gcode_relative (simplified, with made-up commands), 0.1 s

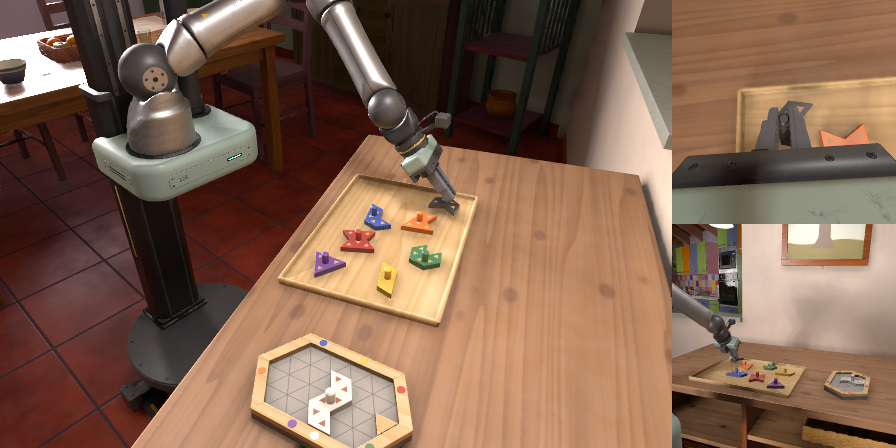R 588 341 49, 61 24 -75, 37 -93 0, 12. Base. Camera 1028 -481 593, -56 60 -57, 73 68 0

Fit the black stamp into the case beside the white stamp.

G91 G1 X0.0 Y0.1 Z7.2 A0.0 B0.0 C0.0 S0.3
